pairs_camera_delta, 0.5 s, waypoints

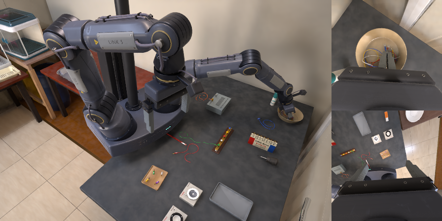R 7 17 570, -1 74 67, -77 43 -48, 110. L 720 27 1249, 50 64 59, -8 71 -70, 2. Base. Camera 882, 1 -74 -67

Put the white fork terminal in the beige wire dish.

R: position x=+0 y=+0 z=+0 | L: position x=-1 y=+1 z=+1 rotation rx=+0.0 ry=-0.1 rz=+0.0 grip=+16 | base forward=+0 left=+0 turn_left=+0.0
